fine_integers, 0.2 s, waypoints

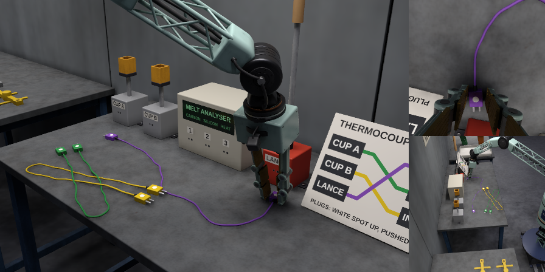R 295 -1052 30, 22 -14 -97, 51 86 -1, 35. Base. Camera -662 -993 585, 91 11 -39, 11 -99 0
29537,-105236,2977,7629,27832,-1108,3487,0,0,0

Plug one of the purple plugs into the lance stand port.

29682,-105622,2977,6155,28164,-913,3487,0,16,2
